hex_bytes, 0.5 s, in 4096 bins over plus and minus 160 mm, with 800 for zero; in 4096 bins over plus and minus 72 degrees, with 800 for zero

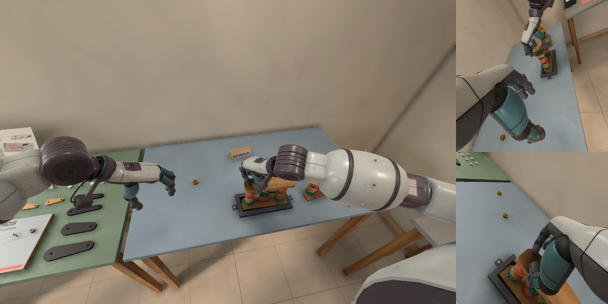R 92 586 420, -1 100 0, -53 -1 85, 8, tips 20 39 132, 27 78 136, 9 56 78. L -233 500 310, 1 100 0, -81 0 -59, 79, tips 22 -8 153, 34 -107 155, 9 -108 155. Camera 1528, 0 70 72, 100 0 0

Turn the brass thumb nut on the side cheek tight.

8087F5806801800808DD280C7B07FF8068617F88007F38287FF8008008008007FF567800800800800800800800800800
